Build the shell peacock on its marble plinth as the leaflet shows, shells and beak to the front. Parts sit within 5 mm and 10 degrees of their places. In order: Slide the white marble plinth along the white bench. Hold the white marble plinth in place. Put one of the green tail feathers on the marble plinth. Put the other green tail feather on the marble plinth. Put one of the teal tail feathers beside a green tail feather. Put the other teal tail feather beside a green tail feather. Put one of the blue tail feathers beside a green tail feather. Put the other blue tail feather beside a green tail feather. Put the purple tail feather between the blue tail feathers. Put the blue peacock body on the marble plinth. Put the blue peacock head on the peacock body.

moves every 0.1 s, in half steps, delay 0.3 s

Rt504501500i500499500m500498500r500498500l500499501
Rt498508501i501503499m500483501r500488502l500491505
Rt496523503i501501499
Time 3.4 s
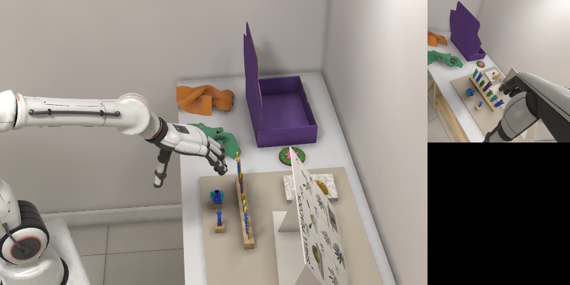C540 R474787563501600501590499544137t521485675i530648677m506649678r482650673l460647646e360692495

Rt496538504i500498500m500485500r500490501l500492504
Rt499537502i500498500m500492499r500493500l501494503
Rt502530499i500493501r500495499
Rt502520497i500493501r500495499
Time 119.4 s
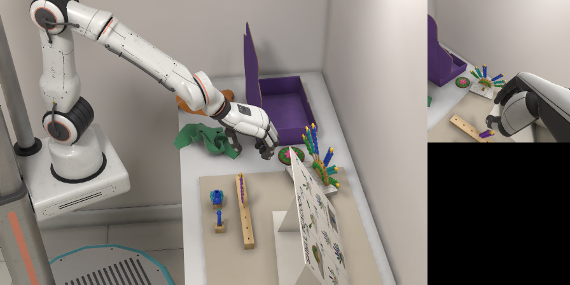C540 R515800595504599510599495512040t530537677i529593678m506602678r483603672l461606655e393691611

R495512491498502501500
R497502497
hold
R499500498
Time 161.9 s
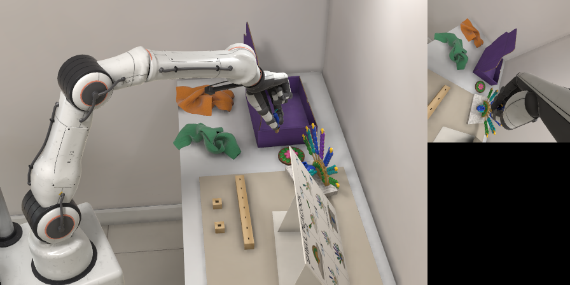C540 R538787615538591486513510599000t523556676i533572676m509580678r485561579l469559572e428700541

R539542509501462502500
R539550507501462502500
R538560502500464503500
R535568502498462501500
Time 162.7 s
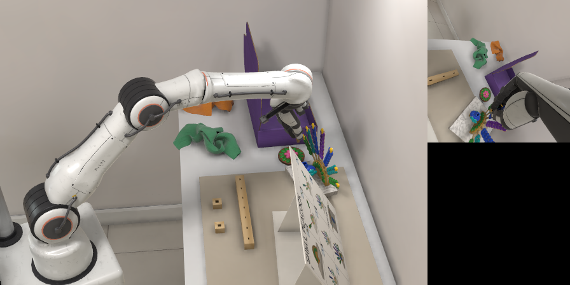C540 R555807621538592506457512589000t522555676i533572676m509580678r485561579l469559572e458727549

R504538499
R502514499
R499500498
hold
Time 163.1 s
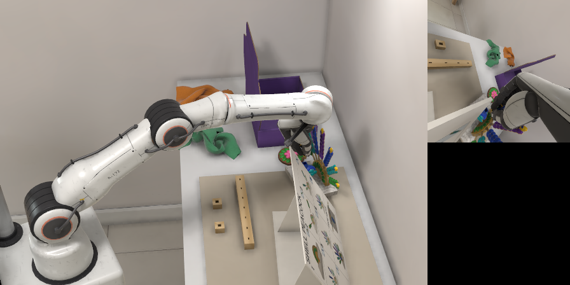C540 R560823621535593512442511581000t522555676i533572676m509580678r485561579l469559572e467740550

hold
R499498498500498500500
hold
R499498498
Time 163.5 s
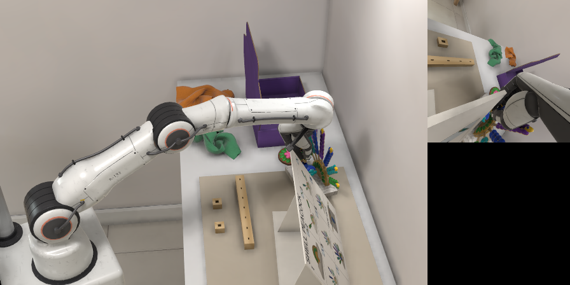C540 R560824621535593512442511581000t522555676i533572676m509580678r485561579l469559572e467740550

hold
R499502498503502497500
R497506497506504498500
hold
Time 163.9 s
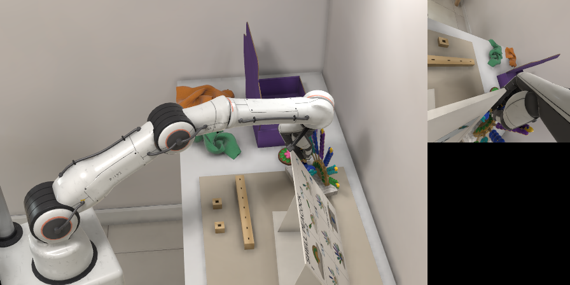C540 R560824621535593512441511580000t522555676i533572676m509580678r485561579l469559572e467741550

R497500500504502499500
R497500500
hold
hold
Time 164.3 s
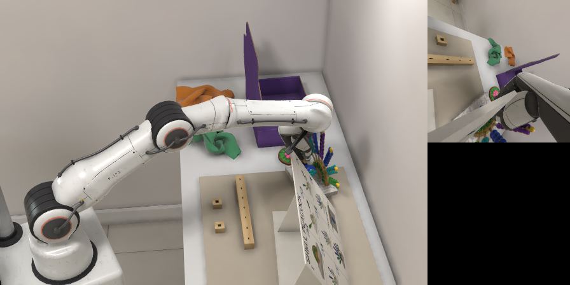C540 R560825621536592514443510582000t522555676i533572676m509580678r485561579l469559572e466738550

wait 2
R497500497
R497502497
R499504498
R499504498
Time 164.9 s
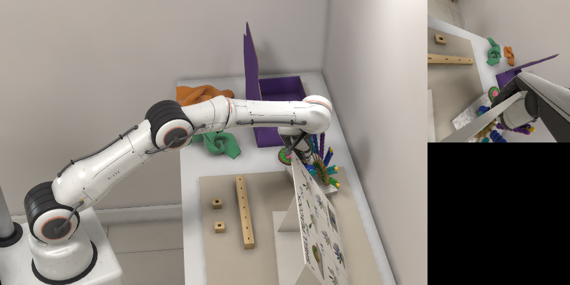C540 R560826621537592515443509582000t522555676i533572676m509580678r485561579l469559572e466738549

R499504498
R499504498
hold
hold
